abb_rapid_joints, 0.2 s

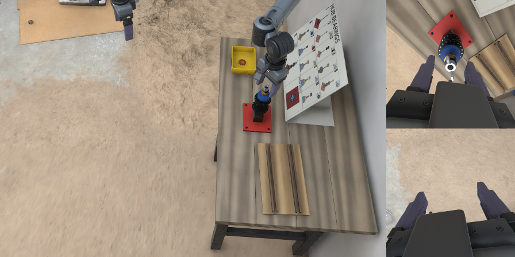R joints 41 -4 -9 47 -70 -87 -79, 578 -93 1096, 0 0 -100, 36 93 0, 94. L joints -1 5 10 92 68 -96 94, 362 405 1019, 0 -1 -100, 15 99 -1, 57. Torso joints 736. Base. Camera 1227 814 2153, -41 -35 -84, -70 72 5
T_ROB_R: MoveAbsJ [41.4,-4.2,-9.5,47.4,-70.3,-86.7,-78.8], vmax, fine, tool0;
T_ROB_R: g_MoveTo 94.0;
T_ROB_L: MoveAbsJ [-0.9,5.0,9.8,92.2,67.9,-95.8,93.9], vmax, fine, tool0;
T_ROB_L: g_MoveTo 56.7;
Set_torso [736.2];
Set_base [0.0,0.0,0.0];

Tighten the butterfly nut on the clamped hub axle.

T_ROB_L: MoveAbsJ [-0.9,5.0,9.8,92.2,68.0,-95.8,94.0], vmax, fine, tool0;
T_ROB_L: g_MoveTo 16.7;
Set_base [0.1,-0.1,0.0];
